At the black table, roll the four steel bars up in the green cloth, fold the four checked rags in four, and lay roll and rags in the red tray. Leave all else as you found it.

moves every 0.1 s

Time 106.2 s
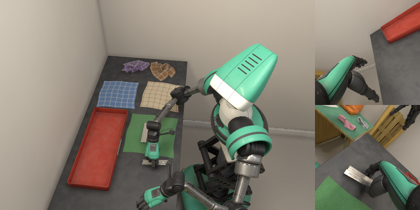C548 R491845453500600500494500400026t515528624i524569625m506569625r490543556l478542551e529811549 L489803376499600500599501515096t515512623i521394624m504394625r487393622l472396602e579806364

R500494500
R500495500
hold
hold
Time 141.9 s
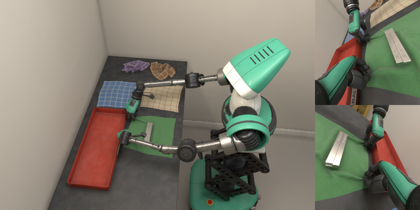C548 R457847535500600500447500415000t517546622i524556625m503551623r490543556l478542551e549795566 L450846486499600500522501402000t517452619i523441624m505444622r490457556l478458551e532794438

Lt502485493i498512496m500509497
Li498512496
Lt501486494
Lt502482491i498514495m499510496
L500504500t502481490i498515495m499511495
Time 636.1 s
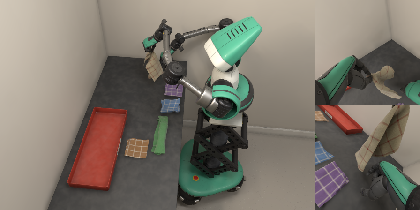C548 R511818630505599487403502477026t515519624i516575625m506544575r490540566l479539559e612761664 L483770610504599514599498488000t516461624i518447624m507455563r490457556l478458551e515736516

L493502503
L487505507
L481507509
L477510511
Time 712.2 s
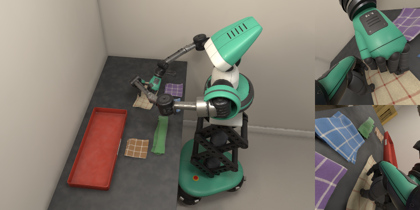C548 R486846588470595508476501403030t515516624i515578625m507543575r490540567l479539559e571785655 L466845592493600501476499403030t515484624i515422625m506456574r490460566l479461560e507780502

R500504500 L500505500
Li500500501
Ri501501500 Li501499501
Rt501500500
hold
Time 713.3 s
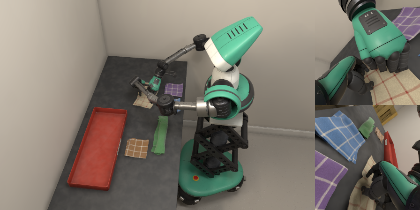C548 R486847588470595508476501403014t515526623i516567624m507543572r490540564l479539558e571786655 L466845593493600502476500403017t516476623i516431624m506456571r490460563l479461557e507781502

Ri501493499m500500497r500500497 Lt500496500m500500497r500500497l501499498
Rt501503500i500498500 Lm500500497r500500497l500500498
R500502500t501499501i500501501r500500499 Li500501500m500500497r500500497l500500498
Rt500494502i499506502m500500502r500500502l500500502 Lt500500501i500500501r499499498l500499498
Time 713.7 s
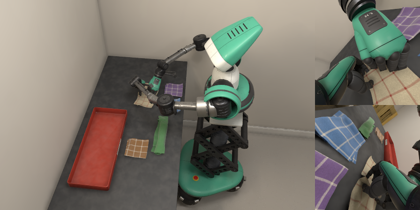C548 R486847588470595508476501403008t515530623i516563624m507543569r491540562l479539556e571786655 L466845593493600501475500403014t516473624i516433624m506456567r491460560l479460554e507781502

Rt500491502i499509502m500501503l500499502 Lt500501501m500499500r499499500l500499500
Rt500491501i499509501m500501503l500499502 Lm500500502r500499502l500500501
Rt501492501i499508501r500500502l500500502 Lm500500503l500501502
Rt501494501i499507501m499500502 Lm500500503r500500502l500501502
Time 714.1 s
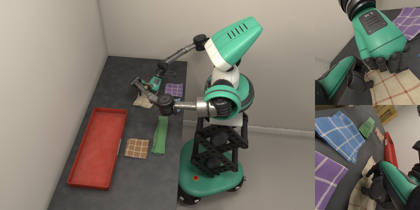C548 R486846588470595508476501403020t514523624i515570625m507544572r491540564l479539558e571786655 L466845593493600501475500403014t515474624i516433625m506456569r490459561l478460555e507781502

Ri500506501 Lr500500502
Rt501499500i500502501r499500501 Li499500500m500500502l501500502
Rt501502500 Li499499500r500500502
Rt502507499i501495499 Lt500502500i500498500m500500502l500500502
Rt502512498i501490498m500500497r500500497l501500497 Lt500503500i500496501m500500502r500500502
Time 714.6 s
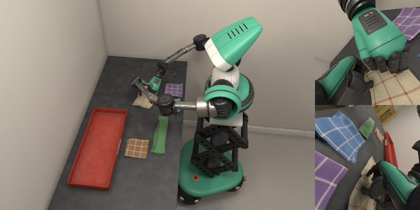C548 R486846588470595508476500403019t514524624i515571625m506544574r490540566l478539559e571786655 L466845593493600501475500403014t515474624i516433625m506457572r490459564l479461558e507781502

Rt502514497i502487497 Lt500501500i500498501m500500502
Rt502518496i502483496m500500497r500500497 Lt500501500i499498501m500500502r500501501l501500501
Rt502516496i502485496m500500497r500500497l501500497 Lt500498500i499500500
Rm500500497 Lt500494499i500504499
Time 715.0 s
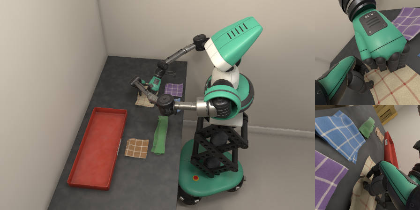C548 R486847588470595508476501403000t516539621i517557622m506544569r490540561l479539555e571786655 L466845593493600501475500403014t515474624i515433625m506457574r490460566l479461559e507781502

Rt501504499i501496499m500500497r500500497 Lt501488497i502510497m500500497r500500497l500500498
Rt501501500i500499500m500500497r500501497l500500498 Lt501484496i502514496
Rt500498501i499501501m500500497l500500498 Lt501489497m500500497r500500497l500500497
Ri499501501 Lt501492498i501507498m500500497r500500497
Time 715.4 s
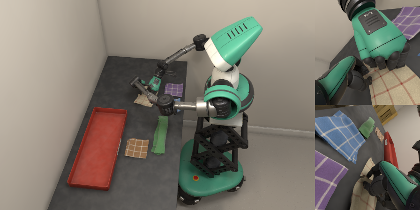C548 R486847588470595508476501403000t515539622i516557623m506544565r490540558l479539553e571786655 L466846592493600501475499403000t516462621i517444622m507457571r490460562l479461557e507781502

Rt500496502i499503502m500500501r500500501l500500501 Lt501494499i501506499m500500497r500500497l501499498
Rt500492502i499506502m500500509r500500508l500500507 Lt501493498i501507498m500500497r500500497l501499498
Rt500491502i499507502 Lt501492498i501508498m500500497r500500497l500499498
Rt500495502i499505502 Lt501491497i501510497m500500497l500500498
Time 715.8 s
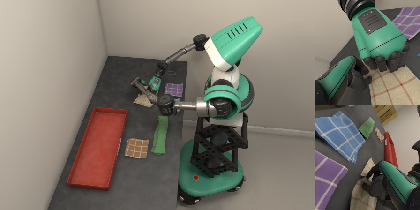C548 R486846588470595508476501403005t514532623i516560624m506544573r490540565l479539559e571786655 L466846592493600501475499403000t516461622i517444623m507457567r491460559l479459554e507781502

Rt501502500i500501500m500500502 Lt500490497m500500497r500499498l500500498
Rt502509498i501494499m500500498r500500498l500500498 Lm500500497l500499498
Rt502515496i502489497m500500497r500500497l501500497 Lt500492498i501507498m500499498r499499499
Rt502512497m500500497r500500497 Lt500495499i501505499r499499499l500499499
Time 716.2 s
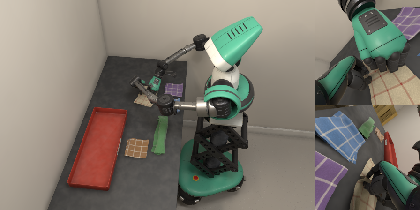C548 R486846588470595508476501403000t515539623i517557624m506544571r490540563l479539557e571786655 L466845592493600501475499403000t516461622i516445623m507456563r490459557l478459552e507781502

Rt501506498i501494498m500500497r500500497l501501497 Lt500497500i500503500m500499499
Rt501503499i500497499m500500497r500500497 Lt500499500i500501500r500498499
Rt501501500i500499500m500500497r500500497l500500498 Lt500500501i500500501m500500501r500499500
Rt501500500i500501500m500500497l500500498 Li500499500m500500503r500500502l501501502
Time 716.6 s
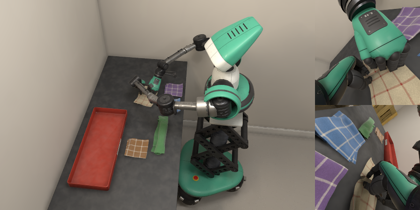C548 R486846588470595508476501403000t515539623i516557624m506544568r490540560l479540554e571786655 L466845592493600501475499403000t516462623i516445624m507455563r490458557l478458552e507781502

Rt500499501r500501499l500501499 Lt500501501i500498501m500501504r500501503l501501503
Rt500498501i499502501m500500501r500501500 Lm500501504r500501504l500501503
Ri499502501m500500502r500501502l500500502 Lm500501504r500501503l500501503
Rt500498501m500500503 Lm500500504r500501503
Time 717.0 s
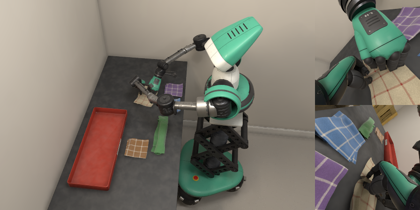C548 R486846588470595508476501403000t515538623i516557624m506544568r491541560l479541554e571786655 L466845592493600501475499403000t515463624i517444624m507457568r490459561l478460555e507781502

Rm500500503r499500503l500499503 Li499498501l501501502
Rt501502500i500499500 Lt500497499i500501500m499500502r500500502
Rt501506498i501494498m500499500r499500500l501500500 Lt501492497i501506498m500500499r500499500l501500500
Rt502511496i502489496m500500497r500500497l501501498 Lt501487496i502511496m500500497r500499497l500500498
Rt502511496 Lt501488496
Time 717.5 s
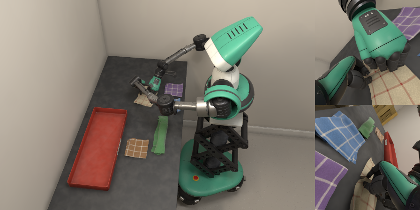C548 R486846588470595508476501403000t515540623i516557624m506544568r490541561l479540555e571786655 L466845593493600501475499403000t515462624i517445624m507456569r490459561l479461556e507781502

Rm500500497r500501497l500500498 Lm500500497r500500497l500500498
Rm500500497r500501497l500500498 Lt501488496m500500497r500499497l501499498
Rm500500497l500500498 Lm500500497l501499498
Rm500500497r500501498l500501498 Lm500500497r500499498l500499498
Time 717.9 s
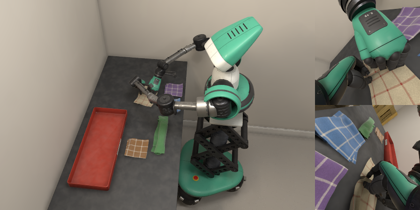C548 R486846588470595508476501403000t515540623i516557624m507544565r490542558l478541553e571786655 L466845593493600501475499403000t516462624i517445624m507456566r490458558l479460553e507781502

Rm500501498r500501498l500501498 Lm500499498r499499498l500499498
Lm500499498
R500501501m500501499r500501499 L499501499l500499499
R500499501 L499498499
R500494501 L499493499
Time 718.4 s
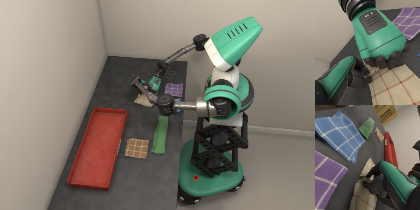C548 R486846588470595508476501403000t515540623i516556624m507545563r490543556l478542551e571786655 L466845592493600501475499403000t516461624i517445624m507455563r490457556l478458551e507781502

R500488500 L500488500
R500482500t501506498i500494498 L500482500i502511496
R500479499t501502500i500498500e499490503 L500479499
R500477498500499500500m500500501r500500501 L500476497500499500500i501511496
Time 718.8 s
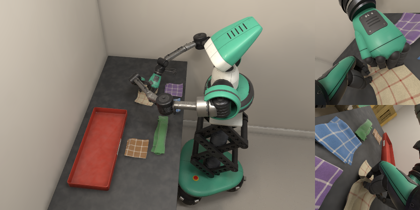C548 R486839588470595508476501403000t515539623i516557624m507545563r490543556l478542551e571783656 L466838592493600501476499403000t516461624i518445624m507455563r490457556l478458551e506778500

R500476497t501503499m500499502l501500501 L500476495500498499500t501488496
R499473495500498499500t501504499i501496499r500499501 L499474494500497499500e495484489
R499472494500497498500 L499472492499497499500i502511496
R499471493500496499500 L499471491499496499500
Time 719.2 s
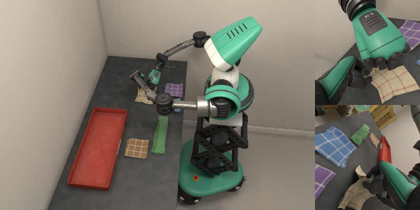C548 R486830586471595507479501402000t515539624i517557625m507544565r490542557l479542552e569780656 L466829590494600500479499402000t515462624i516446624m507455563r490457556l478458551e504772496

R500472493500496499500 L499471490499496499500t501487496
R500471492500496499500r500500501 L498471490500496498500
R499471492500496498500 L498471490500496498500t501487495
R499473493500496499500 L499474491500497499500t501487495i502512495
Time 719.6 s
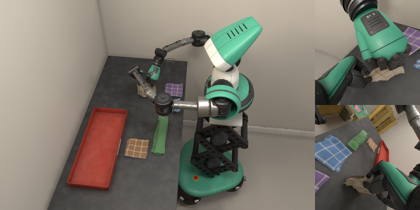C548 R486817583472596506485501401000t515539624i517557625m507544565r490542558l479542552e566777655 L465816585496600500485499401000t515461624i517445625m507455563r490457556l478458551e503767491

R499477494500497499500 L499477492499497499500e499485492
R500483495500498499500 L499483495
R500489497 L499488497
L500494499500499500500
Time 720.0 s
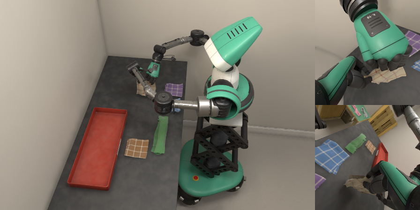C548 R485811581473596505487501401000t515539624i517557625m507544565r490542558l479542552e563775654 L465810583496600499487498401000t515461624i517446625m507455563r490457556l478458551e502762488

L500498499
R500500500
hold
hold
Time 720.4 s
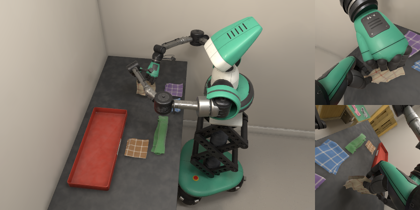C548 R485811581473596505487501401000t515539624i517557625m507544565r490542558l479542552e563775654 L465810583496600499488498401000t515461624i517446625m507455563r490457556l478458551e502762488

hold
hold
hold
hold
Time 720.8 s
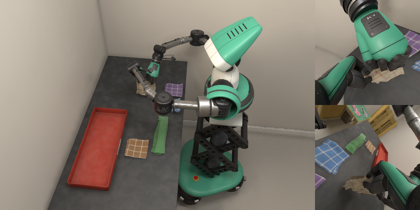C548 R485811581473596505487501401000t515539624i517557625m507544565r490542558l479542552e563775654 L465810583496600499488498401000t515461624i517446625m507455563r490457556l478458551e502762488

hold
hold
hold
hold
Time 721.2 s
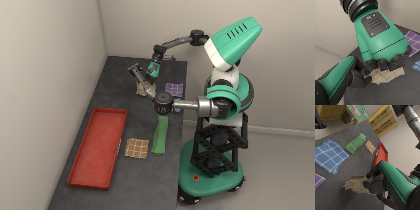C548 R485811581473596505487501401000t515539624i517557625m507544565r490542558l479542552e563775654 L465810583496600499488498401000t515461624i517446625m507455563r490457556l478458551e502762488

hold
hold
hold
hold
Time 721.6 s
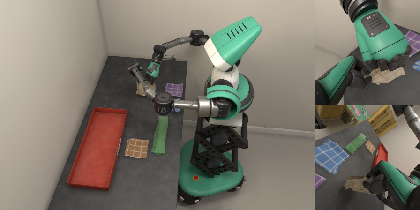C548 R485811581473596505487501401000t515539624i517557625m507544565r490542558l479542552e563775654 L465810583496600499488498401000t515461624i517446625m507455563r490457556l478458551e502762488

hold
hold
hold
hold
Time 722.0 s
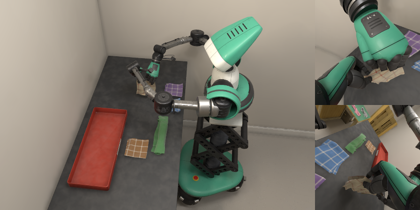C548 R485811581473596505487501401000t515539624i517557625m507544565r490542558l479542552e563775654 L465810583496600499488498401000t515461624i517446625m507455563r490457556l478458551e502762488

hold
hold
hold
hold
hold
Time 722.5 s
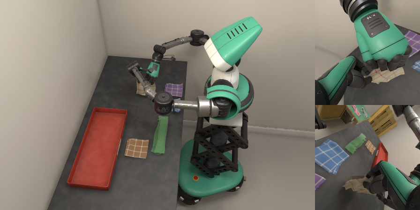C548 R485811581473596505487501401000t515539624i517557625m507544565r490542558l479542552e563775654 L465810583496600499488498401000t515461624i517446625m507455563r490457556l478458551e502762488

hold
hold
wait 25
R500501498501499500500 L500501498
R500503495 L500503495501500499500
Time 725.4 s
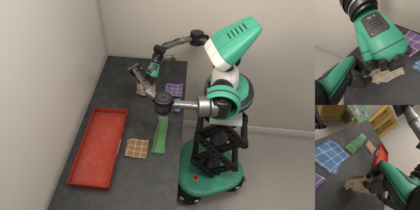C548 R485811581473596505488502401000t515539624i517557625m507544565r490542558l479542552e563775654 L465810583496600499488498401000t515461624i517446625m507455563r490457556l478458551e502762488

R499506490502500499500 L499506490
R498509487502501498500e490500494 L498509486502500498500
R498511483503500498500e486499491 L497511482503500498500
R498511481503500498500 L497512479503500497500
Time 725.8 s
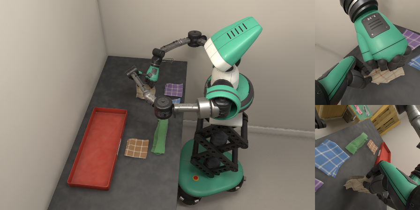C548 R485815576475596508488505401000t515539624i517557625m507544565r490542558l479542552e559775651 L464813578498600501488501401000t515461624i517446625m507455563r490457556l478458551e502765483

R498511478503500498500 L497511478503500498500
R498510477503500498500 L497510477503500498500
R497509477503500499500 L497509476503500499500
R497508476503500500500 L497508476503500499500
